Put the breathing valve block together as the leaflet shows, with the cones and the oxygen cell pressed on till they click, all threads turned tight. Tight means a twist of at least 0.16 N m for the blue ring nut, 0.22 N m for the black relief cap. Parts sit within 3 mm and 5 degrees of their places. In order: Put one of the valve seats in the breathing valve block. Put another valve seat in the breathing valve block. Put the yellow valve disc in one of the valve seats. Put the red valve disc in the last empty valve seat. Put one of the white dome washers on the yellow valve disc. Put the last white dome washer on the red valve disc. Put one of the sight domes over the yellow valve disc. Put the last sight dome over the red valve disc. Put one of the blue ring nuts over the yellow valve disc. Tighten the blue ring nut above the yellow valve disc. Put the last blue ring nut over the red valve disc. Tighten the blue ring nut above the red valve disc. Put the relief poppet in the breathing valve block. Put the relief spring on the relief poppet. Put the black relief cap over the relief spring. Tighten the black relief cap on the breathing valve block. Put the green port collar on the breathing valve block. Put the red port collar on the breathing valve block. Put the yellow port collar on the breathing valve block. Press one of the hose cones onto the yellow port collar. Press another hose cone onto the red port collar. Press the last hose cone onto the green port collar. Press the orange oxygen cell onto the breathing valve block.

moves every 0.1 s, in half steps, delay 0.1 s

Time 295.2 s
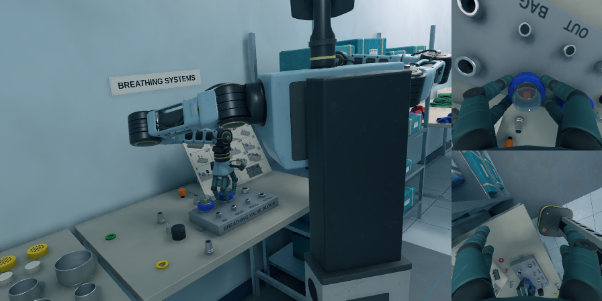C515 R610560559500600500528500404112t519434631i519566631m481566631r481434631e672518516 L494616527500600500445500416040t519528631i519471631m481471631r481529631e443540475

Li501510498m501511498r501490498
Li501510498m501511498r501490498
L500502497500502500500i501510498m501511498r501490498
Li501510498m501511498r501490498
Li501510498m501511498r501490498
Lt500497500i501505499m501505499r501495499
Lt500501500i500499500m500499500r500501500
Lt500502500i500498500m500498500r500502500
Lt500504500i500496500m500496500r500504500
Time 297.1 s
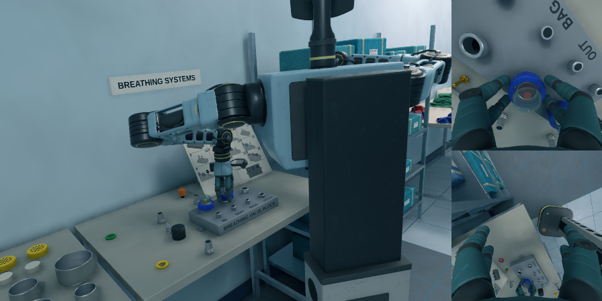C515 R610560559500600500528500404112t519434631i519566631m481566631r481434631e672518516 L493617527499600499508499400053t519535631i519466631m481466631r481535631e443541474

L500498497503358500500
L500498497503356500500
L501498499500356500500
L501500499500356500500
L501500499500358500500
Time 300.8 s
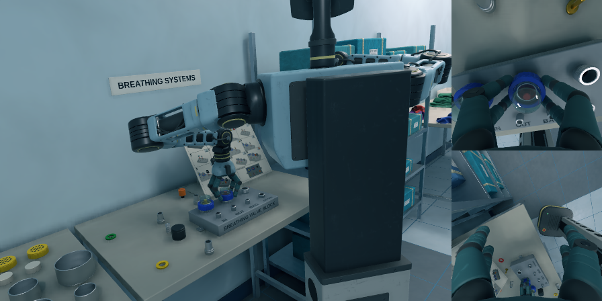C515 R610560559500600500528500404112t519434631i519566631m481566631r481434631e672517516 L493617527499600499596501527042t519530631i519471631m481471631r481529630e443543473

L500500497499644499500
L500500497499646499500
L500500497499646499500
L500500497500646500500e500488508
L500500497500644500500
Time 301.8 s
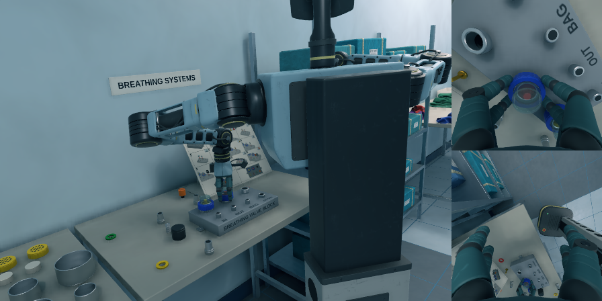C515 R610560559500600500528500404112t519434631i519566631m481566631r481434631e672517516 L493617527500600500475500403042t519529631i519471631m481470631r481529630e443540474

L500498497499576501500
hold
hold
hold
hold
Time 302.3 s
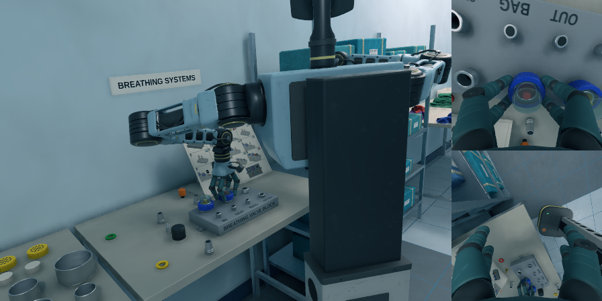C515 R610560559500600500528500404112t519434631i519566631m481566631r481434631e672517516 L493617527500600499437499423042t519529631i519471631m481470631r481529630e443540475

Lt500497499i500505499m500505499r500496499
Lt500501500i500499500m500501500r500500499
Lt500502500i500498500m500498500r500502500
Lt500504500i500496500m500496500r500504500
hold
L500500500
Lm500498500r500502500
Lt500501500i500499500
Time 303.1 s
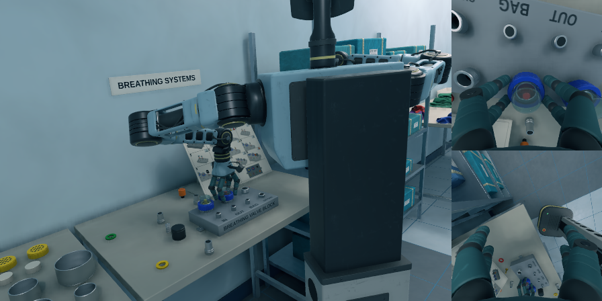C515 R610560559500600500528500404112t519434631i519566631m481566631r481434631e672517516 L493617527499600499437499423050t519534631i519467631m481466631r481533630e443540475

L501500499501476499500i500499500
L500498497503430500500
L500498497501388501500r500501500
L500498497501366501500r500501500e500502500
L500500497500358500500r500501501
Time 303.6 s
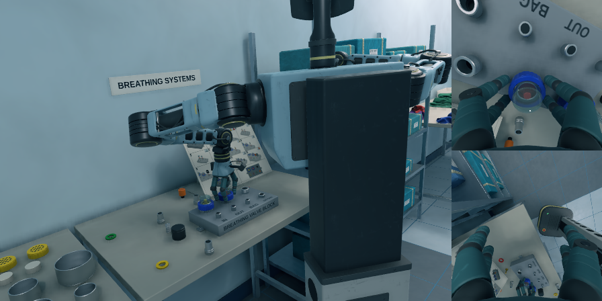C515 R610560559500600500528500404112t519434631i519566631m481566631r481434631e672517516 L493617527499600500473499404052t519534631i519466631m481465631r481534630e443541475

L501500499501356499500
L500500497500354500500
L500500497501356501500
L500498497501356501500
L500498497501356501500
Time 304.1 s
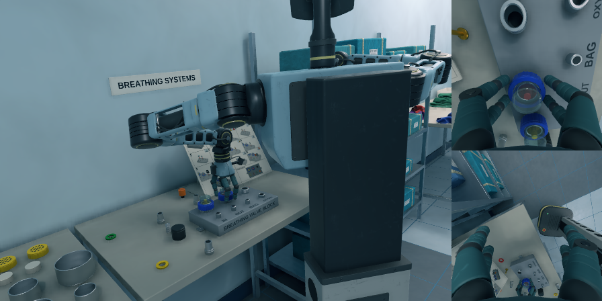C515 R610560559500600500528500404112t519434631i519566631m481566631r481434631e672518516 L493617527500600499569500428052t519534631i519466631m481465631r481535631e443542474

L501498499501356501500
L500500497500356500500
L500500500501356501500e500504500
L499500499501354501500
L500500497501354501500
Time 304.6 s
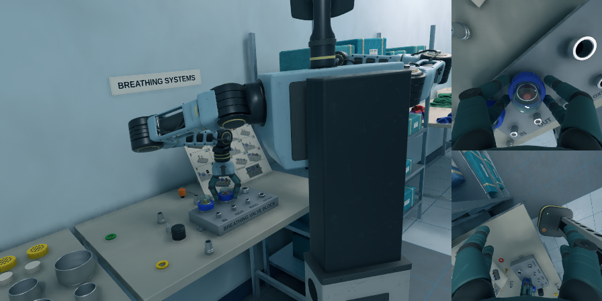C515 R610560559500600500528500404112t519434631i519566631m481566631r481434631e672518516 L493617527500600499599500514052t519534631i519466631m481465631r481535631e443544473

L501498499501356501500
L500498497501356501500
L501498499501356501500
L500500497501356499500
L501500499501356499500e501506499
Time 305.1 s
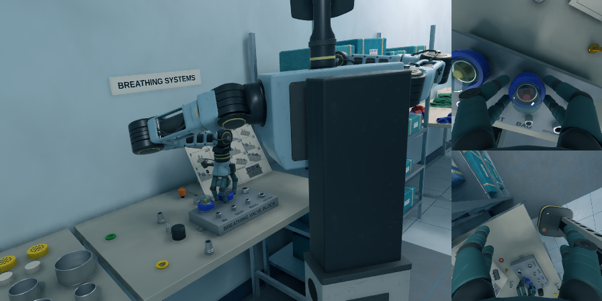C515 R610560559500600500528500404112t519434631i519566631m481566631r481434631e672518516 L493617527499600500528501596052t519534631i519466631m481465631r481535631e443546472

L500500497500356500500
L500500497500356500500
L500500497500380500500t500495500i500505500m500505500r500495500
L500498500501424501500
Lm500505500r500495500
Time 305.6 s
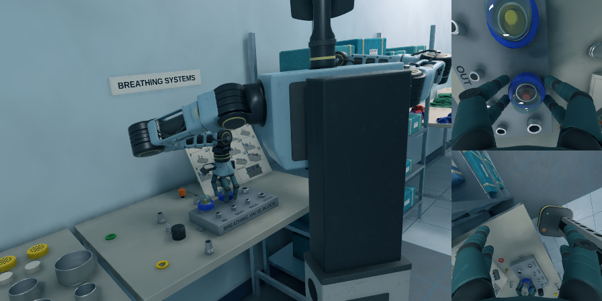C515 R610560559500600500528500404112t519434631i519566631m481566631r481434631e672518516 L493617527500600500435500576048t519532631i519467631m481467631r481533631e443547471

Lt500496500i500504500m500505500r500495500
Lt500496500i500499500m500500501r500495500
Lt500499500i500502500m500503499r500497499
Lt500497500i500508499m500508499r500493499
Lt500495499i500512498m500513497r500490498
L501500499500524500500m500512498
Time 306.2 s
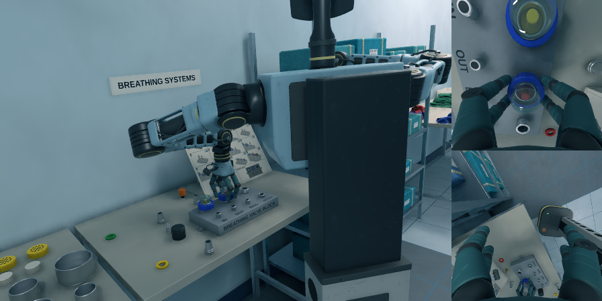C515 R610560559500600500528500404112t519434631i519566631m481566631r481434631e672518516 L493617528499600500429500571042t519529631i519470631m481469631r481530631e443547471

L501500499500570500500m500510498
L500500497499612499500
L500500497499636499500
L500500497500642500500
L500498497500644500500e499486507
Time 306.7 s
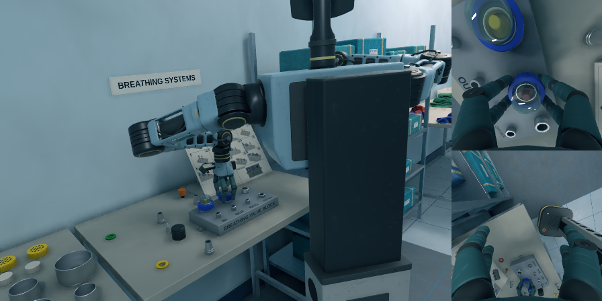C515 R610560559500600500528500404112t519434631i519566631m481566631r481434631e672518516 L493617528500600499483501599041t519528631i519471631m481470631r481529631e443546472

L500498497500644500500
L500498497500644500500
L500500497500644500500
L500500497500644500500
L500498497499644499500
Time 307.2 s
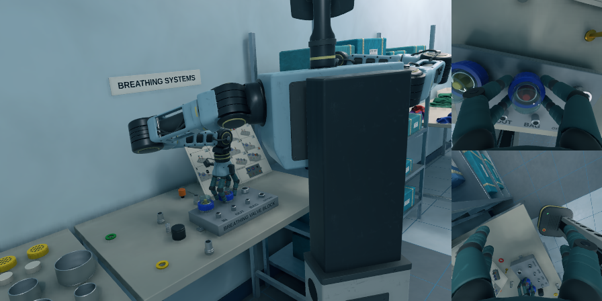C515 R610560559500600500528500404112t519434631i519566631m481566631r481434631e672517516 L493617528500600500577500564041t519528631i519471631m481471631r481529631e443544473

L500498497497646500500
L500498497500646500500
L500498497500646500500
L499498499500644500500e499488507
L499498499500644500500
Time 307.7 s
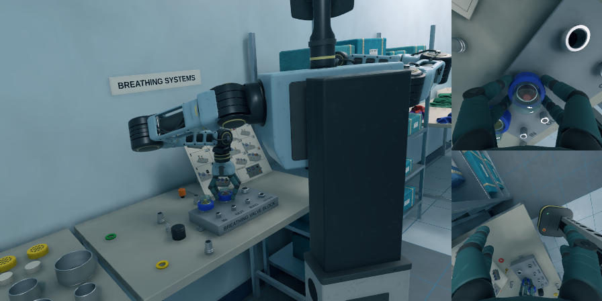C515 R610560559500600500528500404112t519434631i519566631m481566631r481434631e672518516 L494617527500600500594500465041t519528631i519471631m481471631r481529631e443543473

L499498499500644500500
L499498499500644500500
L499498499500644500500
L499498499500644500500
L499498499499646501500
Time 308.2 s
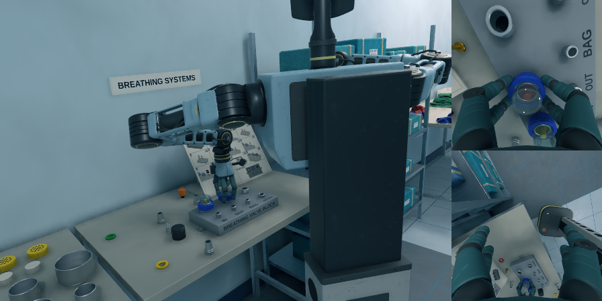C515 R610560559500600500528500404112t519434631i519566631m481566631r481434631e672518516 L494617527500600500517500401041t519529631i519471631m481471631r481529631e443541474

L499498499499646501500
L499498499500620500500e500490506
L499498499500574500500
L499498499500532500500
hold
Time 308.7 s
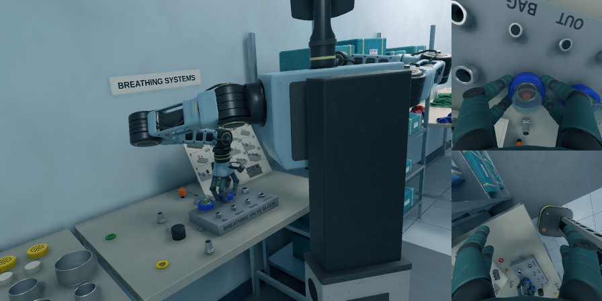C515 R610560559500600500528500404112t519434631i519566631m481566631r481434631e672517516 L494617527500600500438500422041t519529631i519471631m481471631r481529631e443540475

hold
L499498499500500500500
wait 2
Lt499496500i500507499m500507499r500493499
Lt500499500i500502500m500502500r500498500
Lt500501500i500499500m500499500r500501500
Lt500503500i500497500m500497500r500503500
Lt500505500i500495500m500495500r500505500
hold
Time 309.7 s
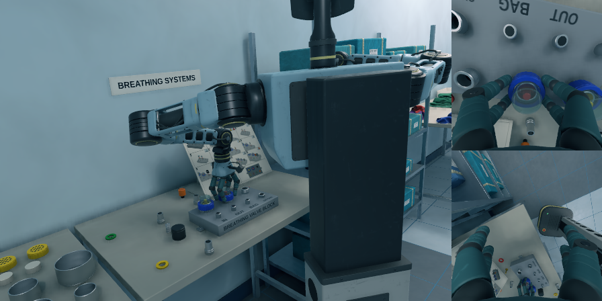C515 R610560559500600500528500404112t519434631i519566631m481566631r481434631e672517516 L493617527500600500436499423046t519531631i519469631m481469631r481531631e443540475

hold
hold
L501500496500492500500
L500500497500450500500
L500500497500402500500
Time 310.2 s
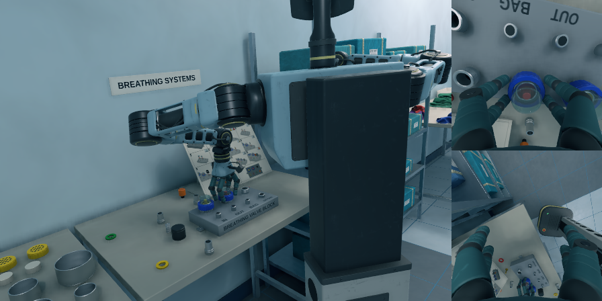C515 R610560559500600500528500404112t519434631i519566631m481566631r481434631e672517516 L493617527500600499442499419052t519534631i519465631m481465631r481535631e443540475

L501498499501364501500
L501498499501350501500
L501498499501346501500t499501500
L501500499501346501500e500504500
L500500497501346501500
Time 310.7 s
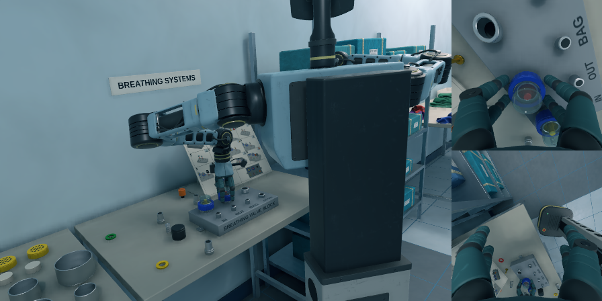C515 R610560559500600500528500404112t519434631i519566631m481566631r481434631e672518516 L493617527499600499541500409053t518535631i519465631m481465631r481535631e443542474

L500500497503346500500
L500498497503346500500
L500498497501346499500
L499498499500346500500
L499500499500346500500
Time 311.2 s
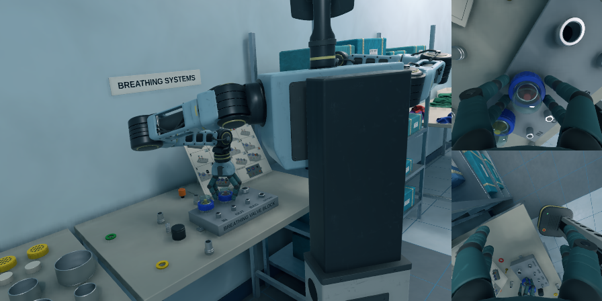C515 R610560559500600500528500404112t519434631i519566631m481566631r481434631e672518516 L493617527500600500600500496053t518535631i519465631m481465631r481535631e443543473

L501500499501346501500
L501500499501346501500e503508500
L501500499501346501500
L500498497500344500500
L500498497500344500500
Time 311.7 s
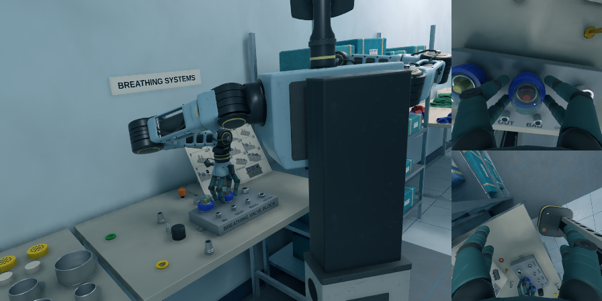C515 R610560559500600500528500404112t519434631i519566631m481566631r481434631e672517516 L493617527500600500547500588053t518535631i519465631m481465631r481535631e443545472

L500498497500344500500
L501500499501346501500e501504501
L501500499501346501500
L501500499501346501500
L500500497500354500500t500495500i500505500m500505500r500495500
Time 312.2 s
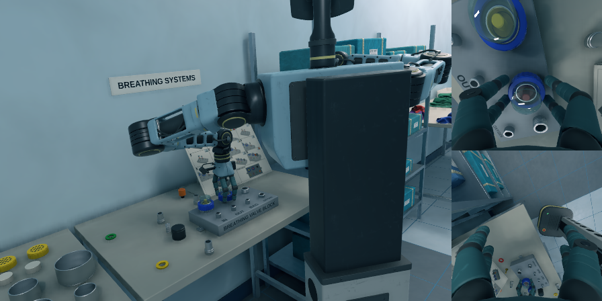C515 R610560559500600500528500404112t519434631i519566631m481566631r481434631e672517516 L493617527499600500441500580053t518535631i519465631m481465631r481535631e443546472

L500498497500396500500
L500498497500444500500t500495500i500505500m500505500
L500498500500480500500t500495500i500505500m500505500r500494500
Lt500495500i500505500m500501500r500494500
Lt500499499i500502499m500503499r500497499
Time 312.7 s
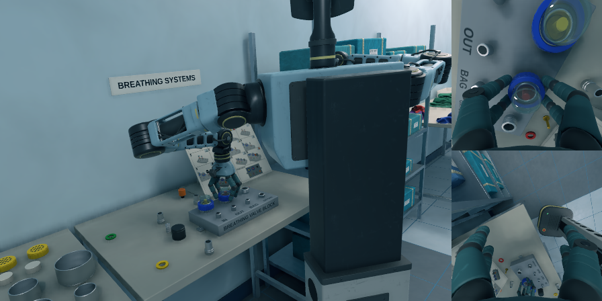C515 R610560559500600500528500404112t519434631i519566631m481566631r481434631e672517516 L493617527500600500411500545043t518529631i519470631m481469632r481529632e444548471

Lt500496499i500508498m500508498r500493498
Lt500494498i500512497m500513497r500490497
L501500499500508500500m500512498
L500500497500546500500i500511498m500511498
L500498497500592500500t500495499
L500498497500626500500
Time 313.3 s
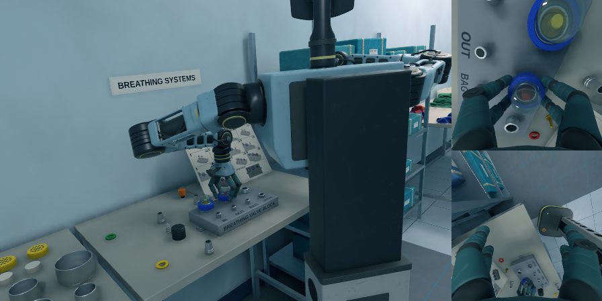C515 R610560559500600500528500404112t519434631i519566631m481566631r481434631e672517516 L493617527500600499422500563041t518528630i519471631m481470631r481529631e444547471

L500498497500640500500i500510498m500510498
L500498497500644500500
L500498497500646500500
L500498497500646500500
L500498497500644500500e499488507
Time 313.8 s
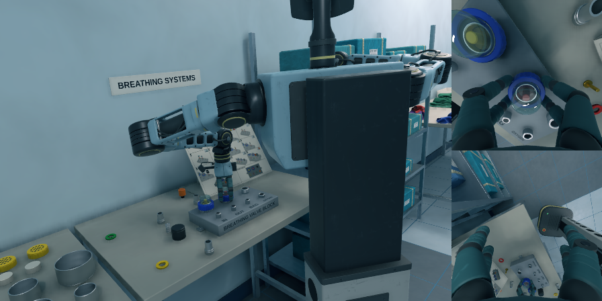C515 R610560559500600500528500404112t519434631i519566631m481566631r481434631e672517516 L493617527499600500514500599041t518529630i519471631m481470631r481529631e443546472

L500498497499644499500
L500498497499644499500
L500498497499644499500
L500498497500644500500
L500498497500646500500
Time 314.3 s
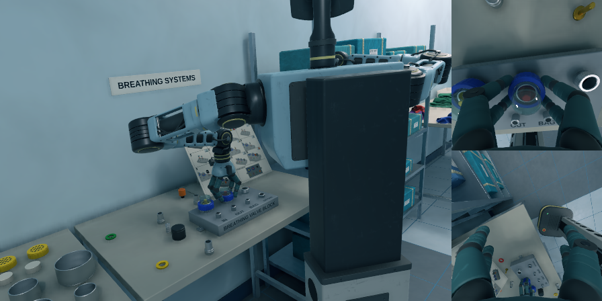C515 R610560559500600500528500404112t519434631i519566631m481566631r481434631e672517516 L493617528500600499593500537041t518529630i519471631m481471631r481529631e443544473

L500498497500646500500
L500498497500646500500e499486507
L500498497500644500500
L499498499500644500500
L499498499499644499500
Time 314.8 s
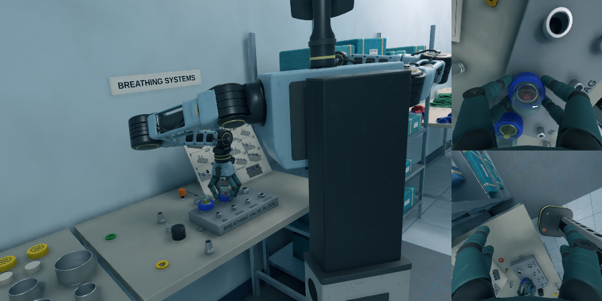C515 R610560559500600500528500404112t519434631i519566631m481566631r481434631e672517516 L494618527499600500578500438041t518529630i519471631m481471631r481529631e443542474

L499498499499644499500
L499498499500644500500
L499498499500644500500
L499498499500638500500
L500498497499600501500
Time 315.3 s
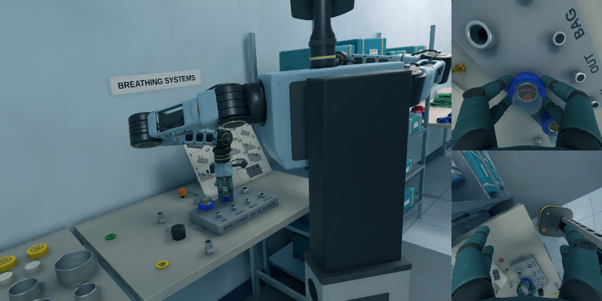C515 R610560559500600500528500404112t519434631i519566631m481566631r481434631e672517516 L493618527500600500486500401041t519529630i519471631m481471631r481529631e443541474

L500498497500554500500
hold
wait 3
Lt500497500i500506499m500504499r500495499
Lt501500500i500499500m500501500r500501500
Lt500502500i500498500m500498500r500502500
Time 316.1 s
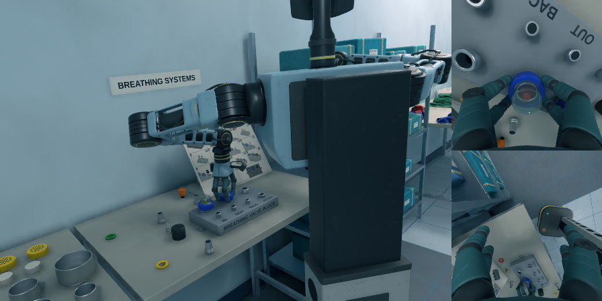C515 R610560559500600500528500404112t519434631i519566631m481566631r481434631e672517516 L493617527500600500464500407044t520530631i519469631m481470631r481530631e443541474

Lt500504500i500496500m500496500r500504500
Lt499504500m500496500r500504500
Li500497500
Lm500498500
Lt500501500m500498500r500502500
L499500499500474500500t500501500
L500500500500430500500
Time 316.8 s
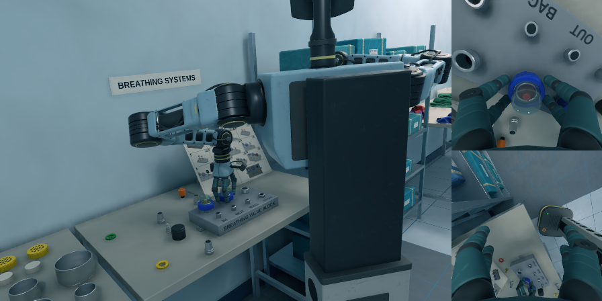C515 R610560559500600500528500404112t519434631i519566631m481566631r481434631e672517516 L493617527500600500464500407052t519534630i519466631m481466631r481534631e443541474

L501500499500388500500
L501498499501364501500e501504501
L500498497501380501500t500495500i500505500m500505500r500495500
L500498497500424500500
L500500497500466500500i500505500
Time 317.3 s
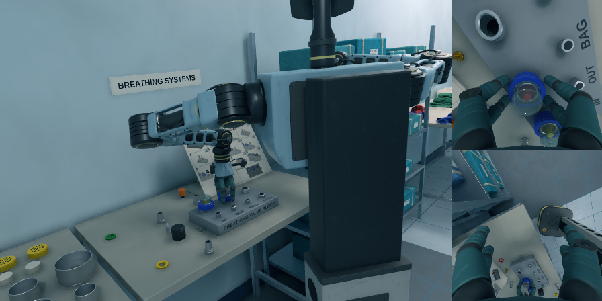C515 R610560559500600500528500404112t519434631i519566631m481566631r481434631e672517516 L493617527499600500539500408049t519532631i519467631m481467631r481533631e443541474

Lt500499500i500505500m500505500r500495500
Lt500501500i500499500m500501500r500495500
Lt500498500i500503500m500503500r500497500
Lt500494500i500508499m500508499r500492499
Lt500493499i500511498m500510498r500490498
L501498499500506500500m500510498
L501498499500520500500
